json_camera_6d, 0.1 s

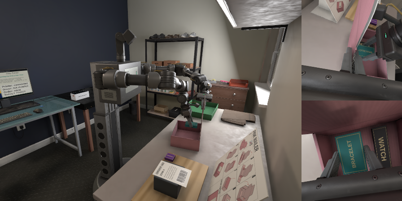R 296 168 1107, 34 92 19, -32 30 -90, 54. L 386 53 1117, -28 79 -55, -94 -11 32, 3. Base. Camera 1374, 0 -95 -31
{"right": {"position": [0.296, 0.168, 1.107], "rotation": [0.883, -0.246, -0.399, -0.321, 0.304, -0.897], "gripper": 0.054}, "left": {"position": [0.386, 0.053, 1.117], "rotation": [-0.187, -0.609, -0.771, -0.943, -0.110, 0.315], "gripper": 0.003}, "base": [0.000, 0.000, 0.000]}

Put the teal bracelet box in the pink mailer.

{"right": {"position": [0.299, 0.220, 1.122], "rotation": [0.884, -0.246, -0.399, -0.321, 0.304, -0.897], "gripper": 0.050}, "left": {"position": [0.387, 0.053, 1.117], "rotation": [-0.184, -0.612, -0.769, -0.942, -0.112, 0.315], "gripper": 0.000}, "base": [0.000, 0.000, 0.000]}
